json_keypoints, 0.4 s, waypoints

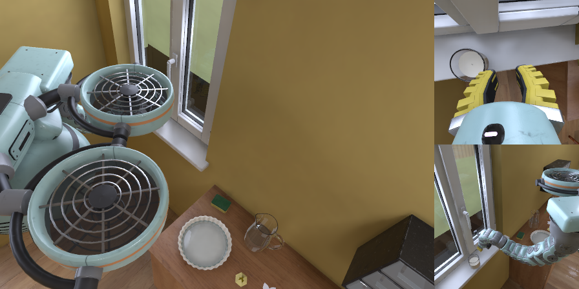R 604 -320 1095, 16 -39 -91, -69 -70 18, 32. Camera -440 -392 2046, 65 -17 -74, -8 -99 15
{"arm": {"points": [584.8, -273.6, 1204.3, 621.6, -301.7, 1090.6, 585.9, -338.1, 1099.8]}}

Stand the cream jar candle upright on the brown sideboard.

{"arm": {"points": [585.4, -264.7, 1187.1, 650.1, -281.6, 1084.3, 613.4, -315.6, 1079.1]}}
